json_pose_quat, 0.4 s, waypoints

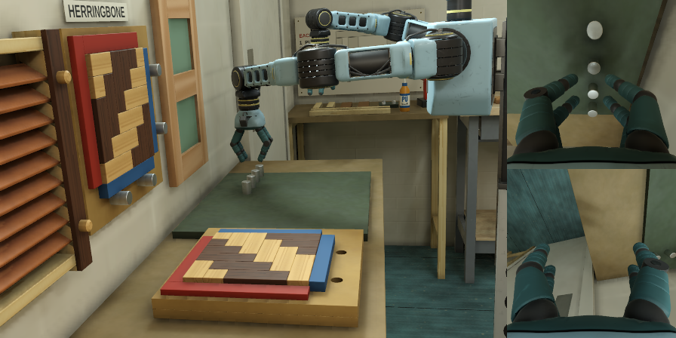R 494 -197 248, 0 0 -100, 0 100 0, 112, tips 19 -66 131, 19 66 131, -19 66 131, -19 -66 131. L 588 172 105, 0 0 -100, 98 21 0, 36, tips 18 26 131, 19 -26 131, -19 -26 131, -19 26 131. Base. Camera -84 1612 462, 41 -88 -24, -91 -41 -7
{"right": {"position": [0.494, -0.197, 0.248], "rotation": [0.001, 0.000, -1.000, 0.000], "gripper": 0.112, "thumb": [0.019, -0.066, 0.131], "index": [0.019, 0.066, 0.131], "middle": [-0.019, 0.066, 0.131], "ring": [-0.019, -0.066, 0.131]}, "left": {"position": [0.588, 0.172, 0.105], "rotation": [0.001, -0.628, -0.778, 0.001], "gripper": 0.036, "thumb": [0.018, 0.026, 0.131], "index": [0.019, -0.026, 0.131], "middle": [-0.019, -0.026, 0.131], "ring": [-0.019, 0.026, 0.131]}, "base": [0.000, 0.000, 0.000]}

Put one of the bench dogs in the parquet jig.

{"right": {"position": [0.493, -0.196, 0.248]}, "left": {"position": [0.591, 0.174, 0.052], "rotation": [0.003, -0.628, -0.778, -0.002]}}
